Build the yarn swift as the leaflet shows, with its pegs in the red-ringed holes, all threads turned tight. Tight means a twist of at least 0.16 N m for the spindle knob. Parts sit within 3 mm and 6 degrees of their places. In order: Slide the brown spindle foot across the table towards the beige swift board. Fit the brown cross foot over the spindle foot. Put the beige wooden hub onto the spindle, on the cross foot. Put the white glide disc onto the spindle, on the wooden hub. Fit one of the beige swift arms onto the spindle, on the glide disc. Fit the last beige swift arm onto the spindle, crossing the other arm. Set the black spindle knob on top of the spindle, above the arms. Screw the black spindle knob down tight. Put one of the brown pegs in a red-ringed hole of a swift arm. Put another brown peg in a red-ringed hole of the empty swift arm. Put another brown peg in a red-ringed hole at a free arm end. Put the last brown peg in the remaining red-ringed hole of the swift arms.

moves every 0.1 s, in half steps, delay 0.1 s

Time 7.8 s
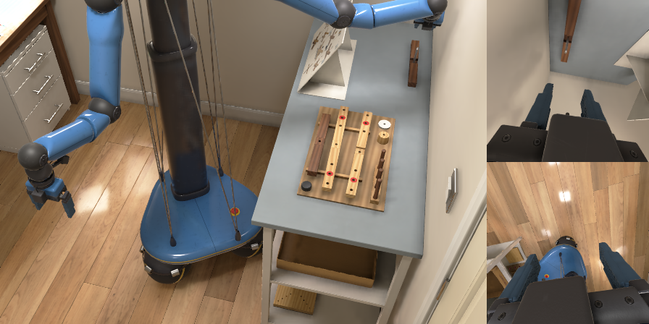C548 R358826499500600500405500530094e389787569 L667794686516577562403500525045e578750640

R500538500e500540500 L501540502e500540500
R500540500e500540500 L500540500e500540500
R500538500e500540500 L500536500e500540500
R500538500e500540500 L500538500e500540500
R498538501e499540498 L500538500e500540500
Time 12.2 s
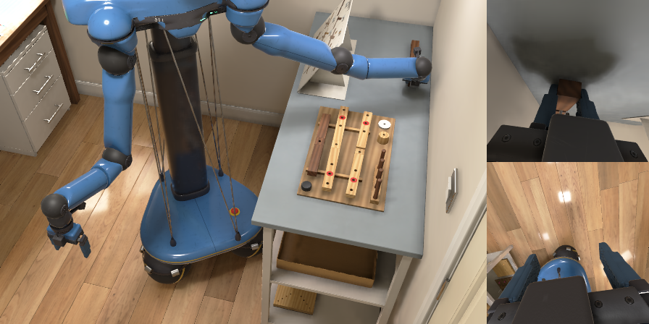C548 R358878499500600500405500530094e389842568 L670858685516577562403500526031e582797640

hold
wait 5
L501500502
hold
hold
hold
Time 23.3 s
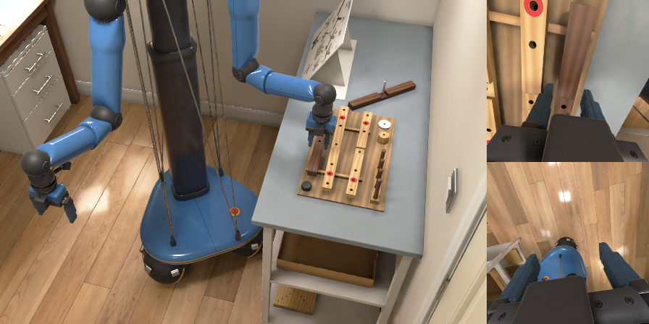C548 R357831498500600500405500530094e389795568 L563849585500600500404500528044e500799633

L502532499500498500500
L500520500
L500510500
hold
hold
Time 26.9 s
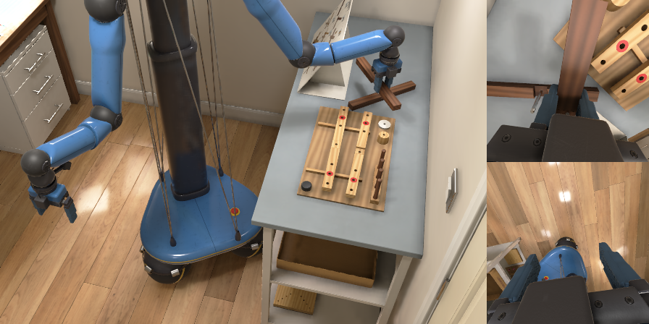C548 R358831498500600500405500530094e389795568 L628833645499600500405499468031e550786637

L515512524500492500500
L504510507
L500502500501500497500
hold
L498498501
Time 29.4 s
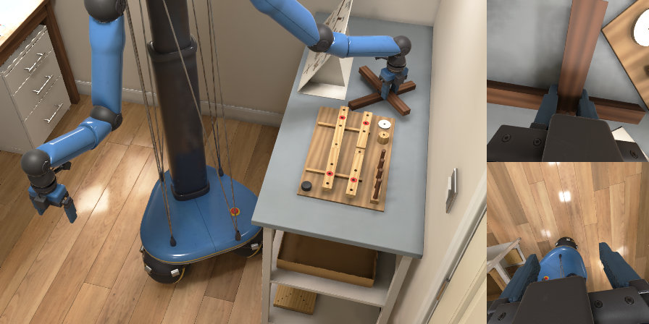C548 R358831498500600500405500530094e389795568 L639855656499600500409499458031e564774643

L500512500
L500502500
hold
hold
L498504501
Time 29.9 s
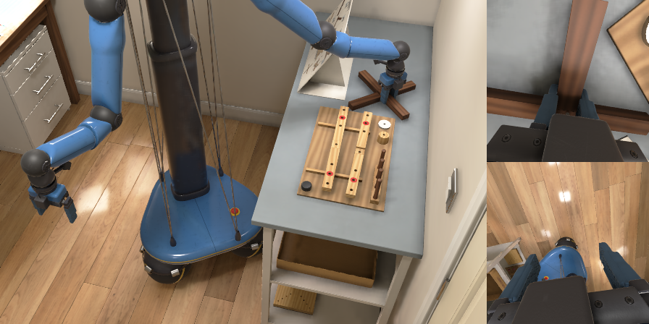C548 R357831498500600500405500530094e389795568 L639858656500600500409500458031e565773643

L498510501500500500513
L500508500
hold
hold
hold
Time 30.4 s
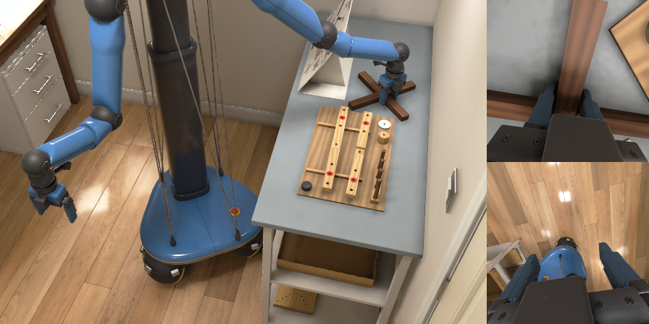C548 R357831498500600500405500530094e389795568 L639860656500600500409500458044e566772643

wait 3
R500494500 L498496501e500496500
R500482500e500482500 L498482501e500482500
R500466500e500466500 L500466500e500468500
R500456500e500460500 L500456500e497462499
R500458500e500460500 L500458500e497462499
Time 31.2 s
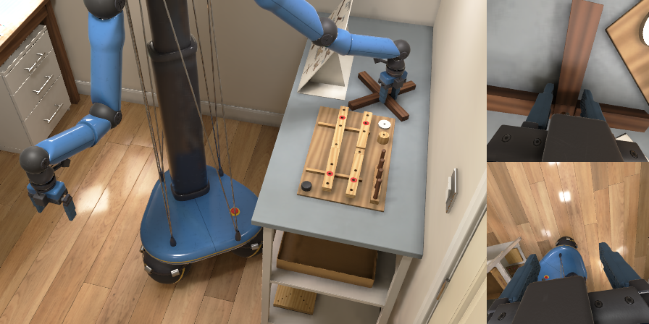C548 R358826498500600500405500530094e389791568 L639856656500600500409500458044e566768643

R500468500e501462502 L500466500e503460501
R500482500e501476502 L500482500e503474501
hold
hold
hold
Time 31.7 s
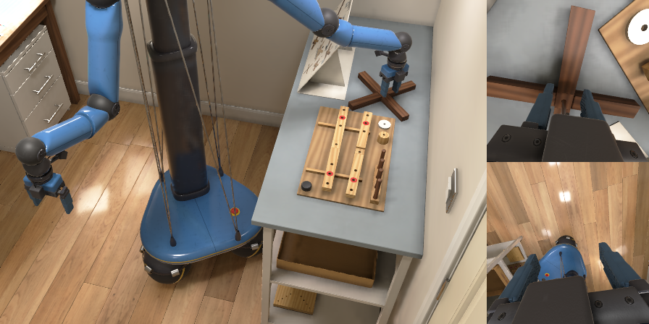C548 R358819498500600500405500530094e389783568 L639849656500600500409500458044e566760643

hold
L494496485500500500510
L491492464
L486488442500498500500
L480484422
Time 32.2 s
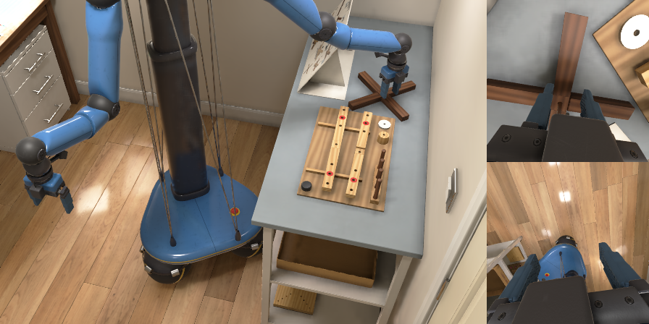C548 R358819499500600500405500530094e389783568 L638848652500600500409500458044e563764641

L475484412500498500500
L474484405500498500500
L476482405500496500500
L476482405
L476482405498498501500
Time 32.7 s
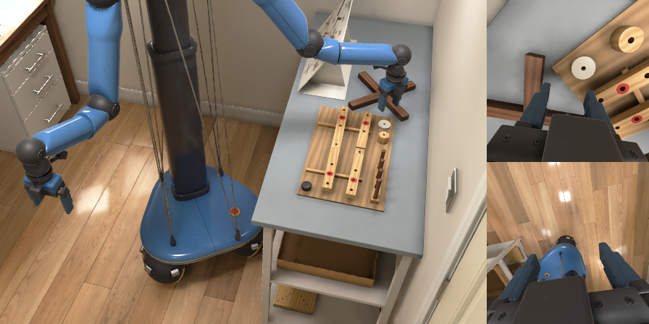C548 R358819498500600500405500530094e389783568 L632843628500600500410501456054e553773630

L475486407498498501500
L478498413500498500500
L480514427
L489524456498498501500
L496528484
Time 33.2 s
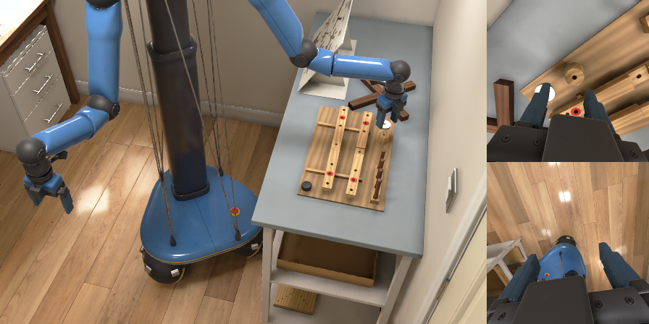C548 R358819498500600500405500530094e389783568 L625842604500600501411501454054e548775621

L499518498
hold
hold
hold
hold
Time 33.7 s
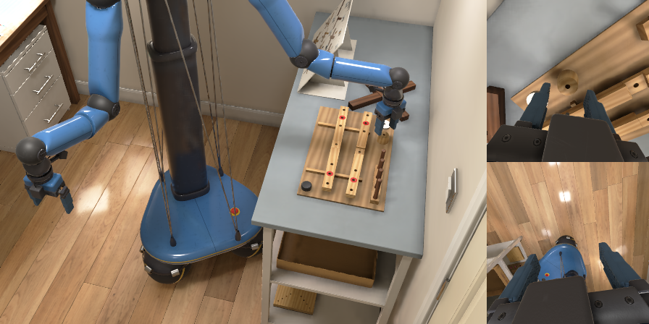C548 R358819499500600500405500530094e389783568 L625846602500600500412500453054e548775621

L500500500
L500506500
L500518500
L500530500
L502538499
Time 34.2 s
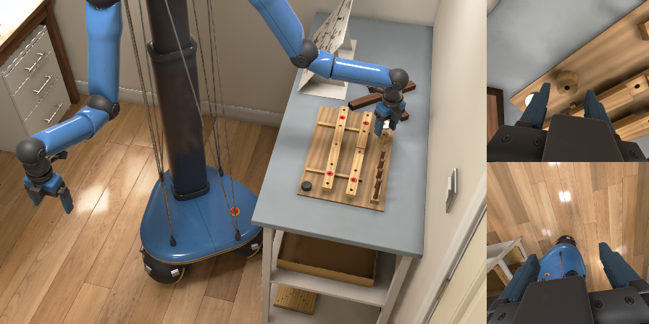C548 R358819498500600500405500530094e389783568 L625848602500600500412500453054e548775621

L502538499
L500528500
L498516501
L501506502
hold
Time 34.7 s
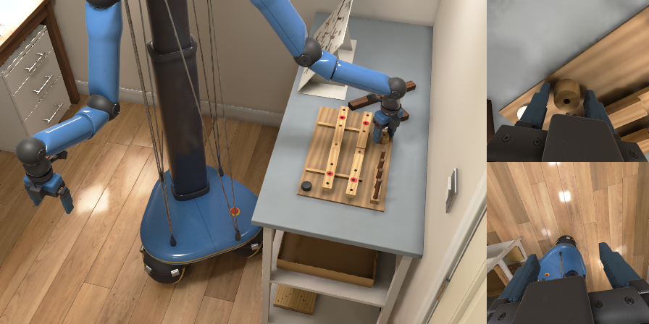C548 R358819498500600500405500530094e389783568 L625857602500600500412500453054e551773620

hold
L500498500500500500460
L500500500500500500460
L500500500500500500460
hold
hold
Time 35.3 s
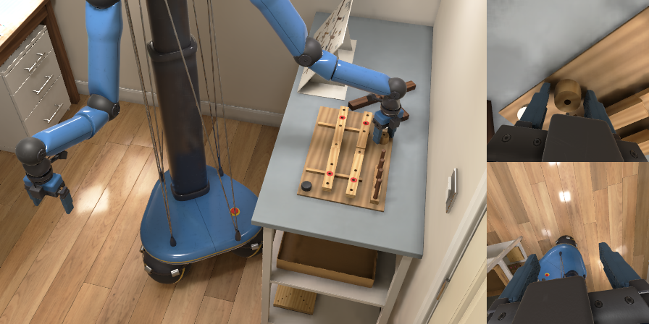C548 R358819498500600500405500530094e389783568 L625857602500600500412500453049e551773620

L500498500500500500460
L500500500500500500490
L500500500500500500490
L500500500500500500490
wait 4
L498482501
L501464506
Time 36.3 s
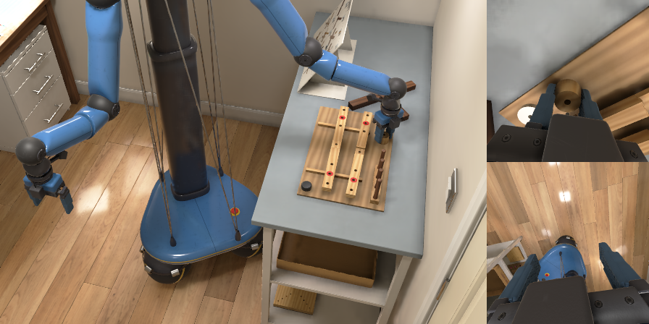C548 R358819498500600500405500530094e389783568 L625856602500600500412500453038e551773620

L507452530500494500500
L511446557501488502500
L515450578501484502500
L519458589500482500500
L521462593500482500500
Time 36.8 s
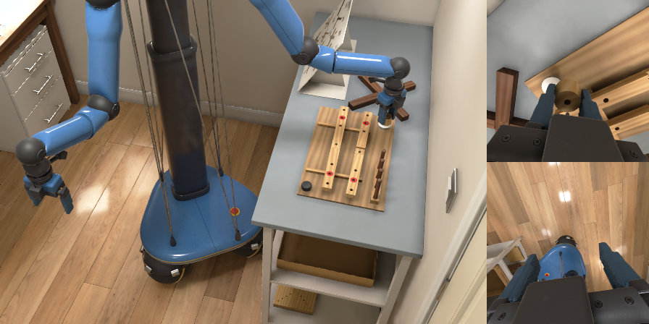C548 R358819498500600500405500530094e389783568 L628843616500600500417500445038e549775625

L521460593500482500500
L521458593500482500500
L521458593503482501500
L521460593503480501500
L520460591500482500500
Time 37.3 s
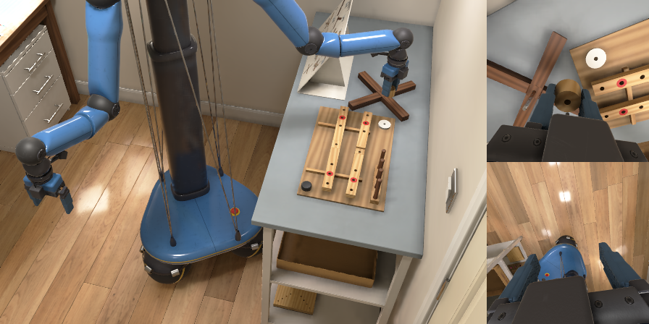C548 R358819498500600500405500530094e389783568 L634832642500600500428500431038e553772635

L518462587500484500500
L515468578500484500500
L512488554502488499500
L507506530502494499500
L501508511
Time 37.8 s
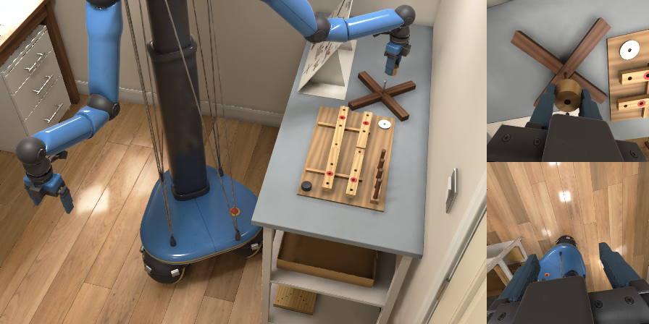C548 R358819499500600500405500530094e389783568 L638825662500600500438500422038e560766644

hold
hold
L495514503
L488530508
L488536511
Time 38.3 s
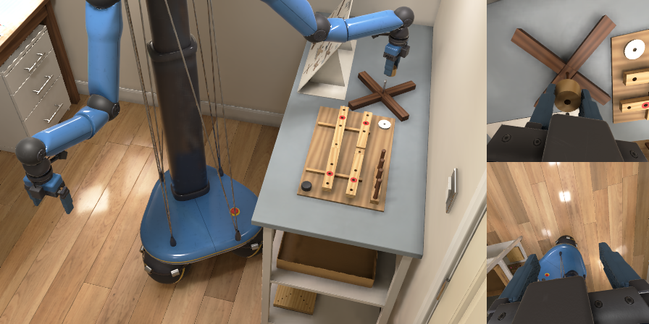C548 R358819498500600500405500530094e389783568 L637828663500600500438500421038e560766645

L490538507
L495536503
L498532501
L500528500
L500524500
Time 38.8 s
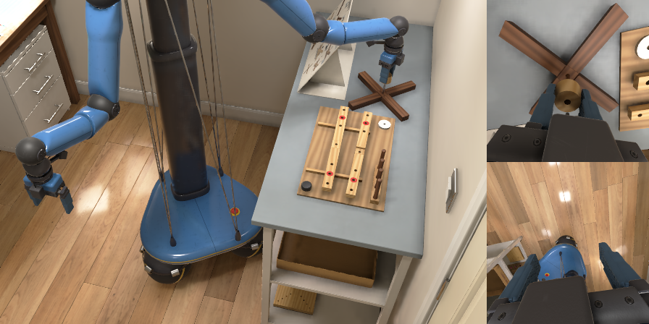C548 R358819498500600500405500530094e389783568 L636838664500600500438500421038e559767646

L500512500
hold
hold
L500518500
L500538500
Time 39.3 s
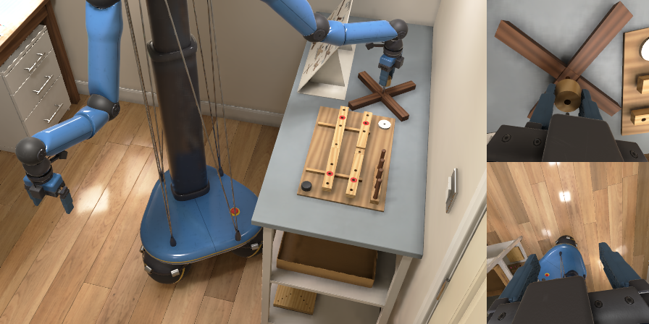C548 R358819498500600500405500530094e389783568 L636841664500600500438500421038e559766646

L500548500
L500550500
L500536500
L500516500500500500515
L500504500
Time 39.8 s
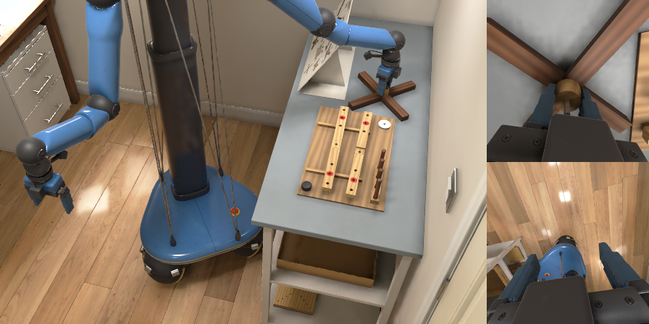C548 R358819498500600500405500530094e389783568 L636853664500600500438500421038e564762647

hold
hold
L500498500
L500484500
L502464499
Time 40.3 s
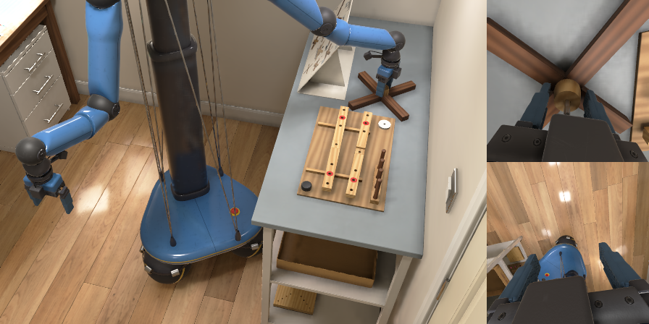C548 R358819498500600500405500530094e389783568 L636853664500600500438500421053e565761647

L506442486500498500500
L514432466500496500504
L526450442500496500500
R500500500 L534476417500494500500
L523492405500494500500
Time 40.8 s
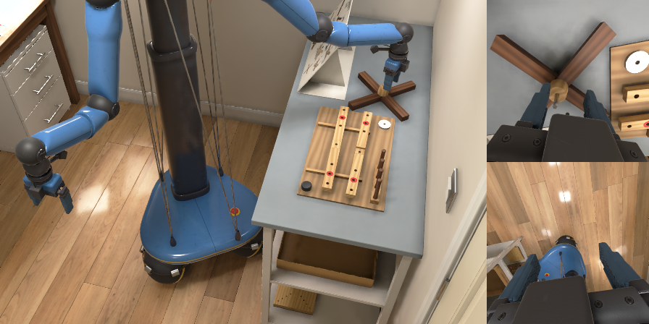C548 R357819499500600500405500530094e389783568 L640839654500600500440500420053e562765643

L501500401498494501500
L474502405498494501500
L454504414500494500500
L448514425500494500500
L456526437
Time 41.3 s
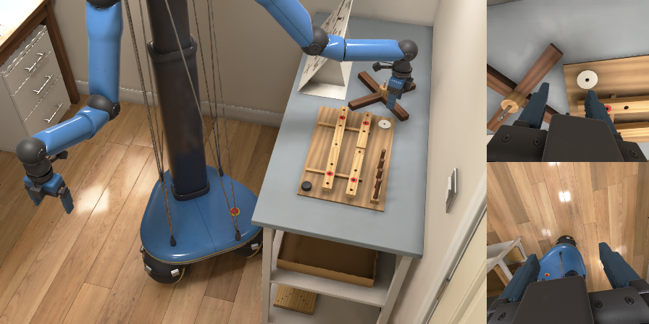C548 R358819498500600500405500530094e389783568 L635839628500600500445500416057e557770631

L475534464498498501500
L491534487
L499522498
L500506500500500500500
hold
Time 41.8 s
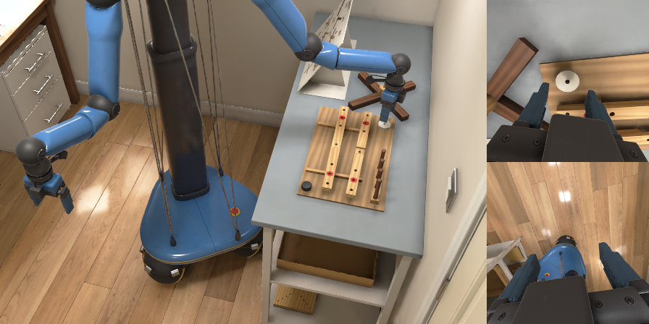C548 R358819499500600500405500530094e389783568 L630847621500600500447500415057e552773628

hold
hold
hold
L501514502
L501530502
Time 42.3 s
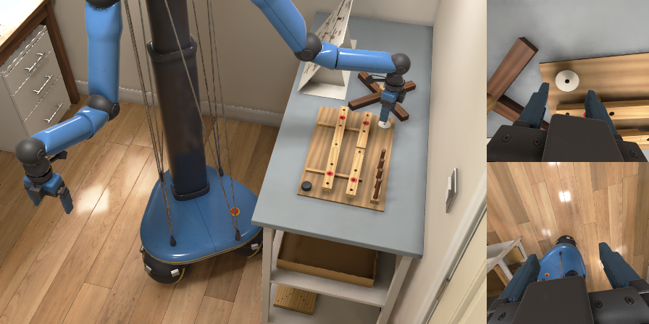C548 R357819498500600500405500530094e389783568 L630847621500600500447500415057e552773628

L501542502
L500546500
L500540500
L500528500
L500512500
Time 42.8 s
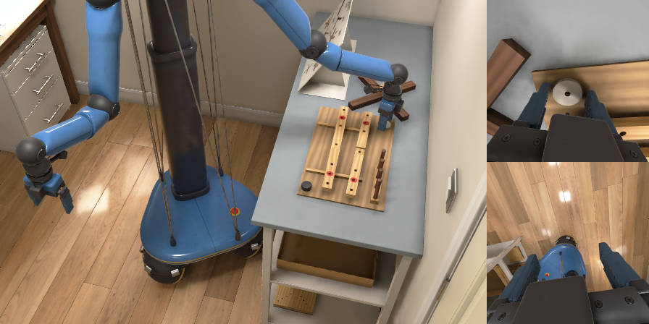C548 R358819498500600500405500530094e389783568 L630858622499600500447500415057e555771628

hold
hold
L498500501500500500460
L500500500500500500460
L500498500500500500460
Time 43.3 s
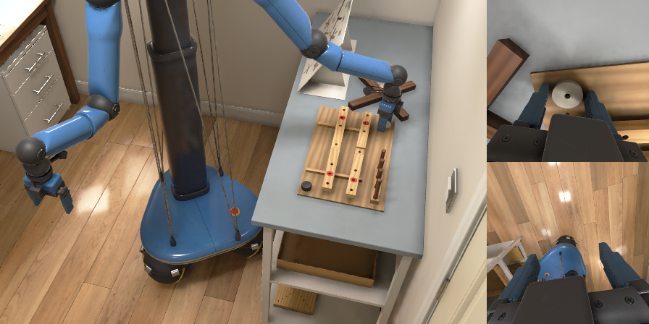C548 R358819499500600500405500530094e389783568 L630859622500600500447500415057e556770628

L500498500500500500460
L500500500500500500490
L500500500500500500490
L500500500500500500490
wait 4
L501482502
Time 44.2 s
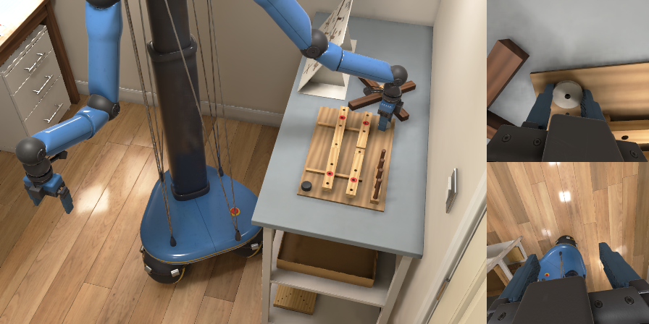C548 R358819498500600500405500530094e389783568 L630859622500600500447500415044e556770628

L501464506500498500500
L503452523500488500500
L508446541500478500500
L510450555500470500500
L513456565500466500500
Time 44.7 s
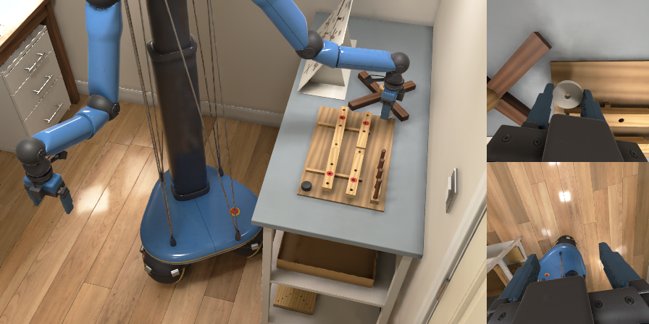C548 R357819498500600500405500530094e389783568 L631848628500600500457500410044e553772630

L514460567500466500500
L514460567500466500500
L514460567501464502500
L513460565501464502500
L513460565500466500500
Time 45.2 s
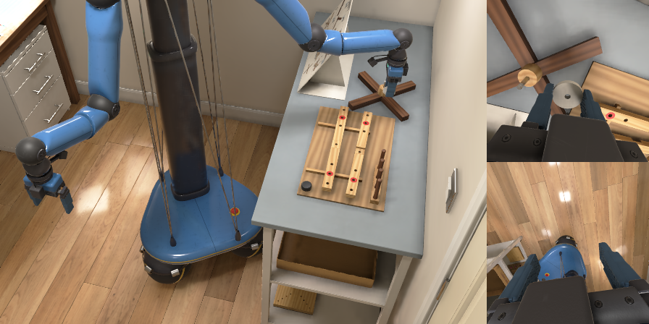C548 R358819499500600500405500530094e389783568 L635836647500600500490500400044e556770637

L513460565500466500500
L512460563500468500500
L510468555500470500500
L507488539500480500500
L504508521502490499500
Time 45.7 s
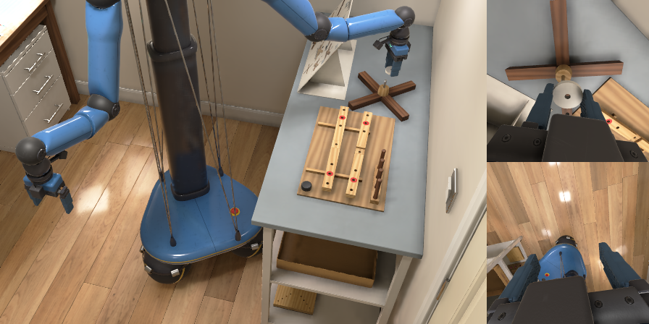C548 R358819499500600500405500530094e389783568 L639827663500600499520499402044e560766645

hold
L501502502500498500500
hold
hold
L492514497
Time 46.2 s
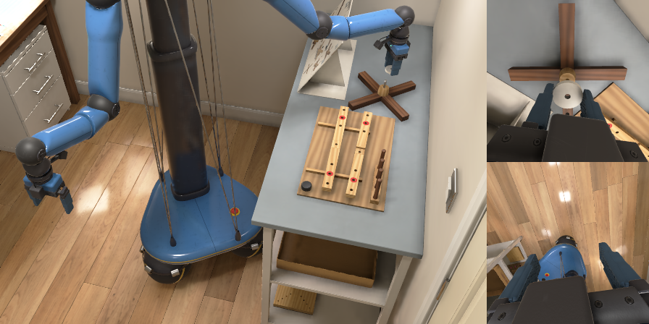C548 R358819498500600500405500530094e389783568 L639828665500600500524500403044e561765646

L486528494
L484536495
L489538497
L492536497
L497532499
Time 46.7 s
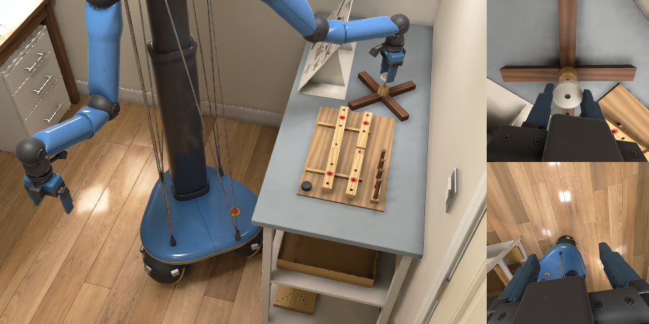C548 R358819498500600500405500530094e389783568 L636837664500600500524500403044e559767646

L500530500
L500524500
L500512500
hold
hold
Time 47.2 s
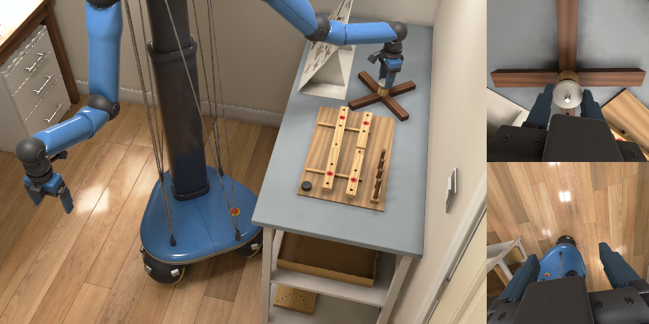C548 R358819499500600500405500530094e389783568 L636843664500600500524500403044e560766646

L500514500
L500528500
L501522502
L501512502500500500514
L500506500
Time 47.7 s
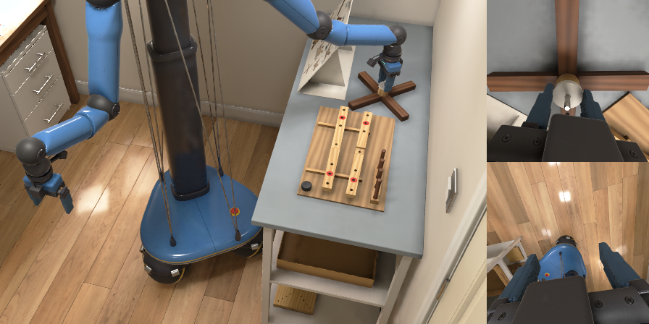C548 R358819499500600500405500530094e389783568 L636847664500600500524500403044e561764646

hold
hold
hold
hold
L500496500
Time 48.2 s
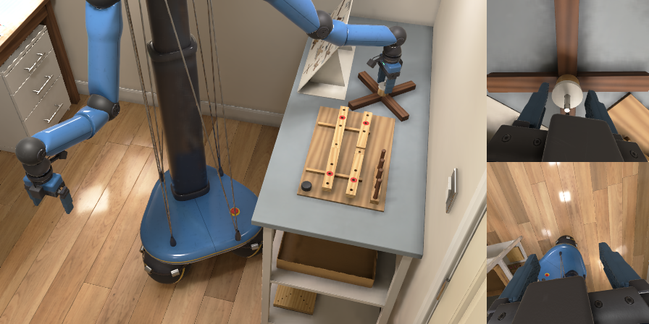C548 R358819499500600500405500530094e389783568 L636848664500600500524500403058e562764646

L498480501
L498460496
L492440484500494500500
L485432467500486500488
L473456442501476502500
